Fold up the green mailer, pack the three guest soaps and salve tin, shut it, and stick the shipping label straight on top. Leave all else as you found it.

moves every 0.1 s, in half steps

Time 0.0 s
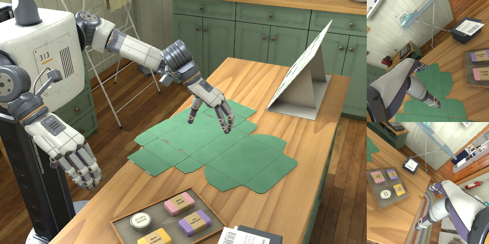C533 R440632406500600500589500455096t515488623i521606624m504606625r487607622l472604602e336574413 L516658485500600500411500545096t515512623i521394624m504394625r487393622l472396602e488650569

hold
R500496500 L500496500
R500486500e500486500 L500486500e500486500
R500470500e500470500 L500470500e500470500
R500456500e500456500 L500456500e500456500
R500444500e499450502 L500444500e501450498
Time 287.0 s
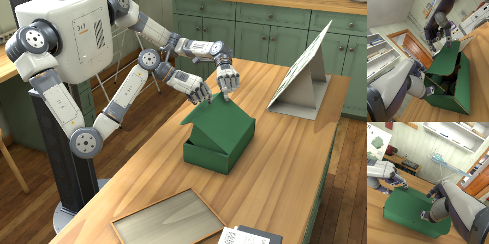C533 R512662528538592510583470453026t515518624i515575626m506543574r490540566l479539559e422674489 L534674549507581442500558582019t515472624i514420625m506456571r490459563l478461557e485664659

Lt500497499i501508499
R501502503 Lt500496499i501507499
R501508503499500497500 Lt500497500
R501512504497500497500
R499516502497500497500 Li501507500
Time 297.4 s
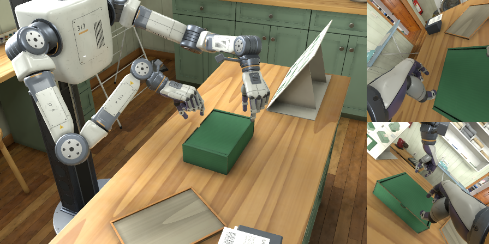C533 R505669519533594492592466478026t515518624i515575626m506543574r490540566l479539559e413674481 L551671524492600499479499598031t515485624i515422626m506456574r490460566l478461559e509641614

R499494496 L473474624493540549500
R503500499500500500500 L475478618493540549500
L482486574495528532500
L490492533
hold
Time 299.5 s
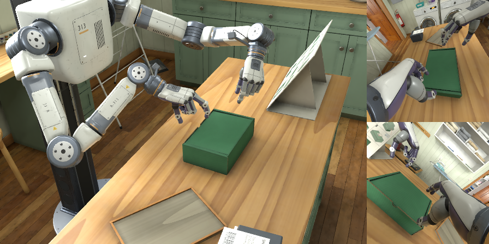C533 R505668510538592490589461477077t515501625i524594626m506593625r490540566l479539559e406673475 L545667544466594500501500600031t515485624i515422626m506456574r490460566l478461559e510641624

R482496366492504474500t500512500i500492499m500488500e390472429
R484496367492504474500t500513500i500488500m500488500e391470442
R486498366492506474500t500512500i500488500m500488500e394468452
R486500367492506474500t500510500i500488500m500488500e403468463
R486502367492506474500t500509500i500488500m500490500e413472475 L498500499
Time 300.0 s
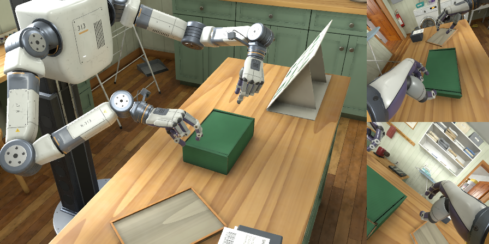C533 R501667478556581482577441477043t515518624i524578625m506574625r490540566l479539559e381665461 L545667543466594500501500600031t515485624i515422626m506456574r490460566l478461559e510641624

R486508366490506473500t500508500i500489500m500495500e423482489 L498500499
R490514369490504473500t500503500i500495500m500497500
R491522369492504474500t500499500i500499500m500499500
R495528371492504474500t501507498i500496499m500495499r500500499
R497536372492506474500t500501500i500499500m500500501r500501500 L500500500
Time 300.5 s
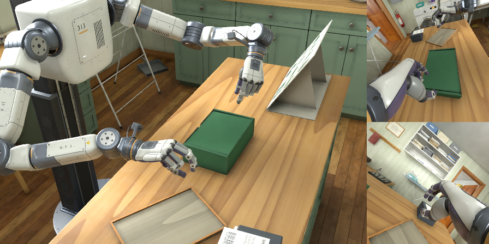C533 R499670446571565475562424480027t515525624i524568625m506567625r490540566l479539559e367665462 L545667543466594500501500600031t515485624i515422626m506456574r490460566l478461559e510641624

R497540372492506476500t501508498i500496499m500497499r500500499
R499544372492506476500t500498501i500501501m500502501r500500501
R506546377492506476500i500501500m500501500
R534554398494504481500
R562558422m500501500
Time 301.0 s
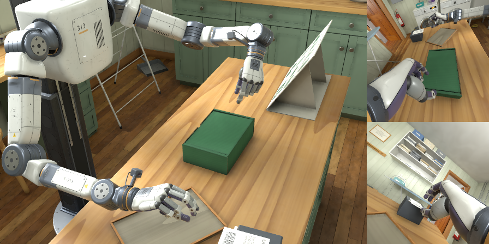C533 R501680415581549468545413483026t515527624i524567625m506567625r490540567l479539559e381678475 L545667543466594500501500600031t515485624i515422626m506456574r490460566l478461559e510641624

R555540458499502496500
Rr500500499
R501502498
hold
hold
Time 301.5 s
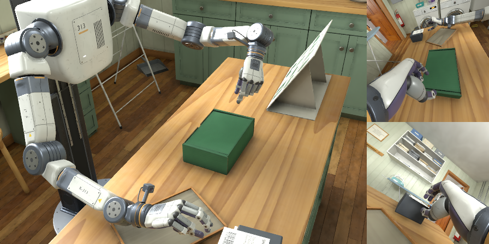C533 R508685410582547468543412482026t515526625i524568625m506567625r490540566l479539559e392678476 L545667543466594500501500600031t515485624i515422626m506456574r490460566l478461559e510641624

R520510490
R538516484
R547512483
R541506485
R537502486
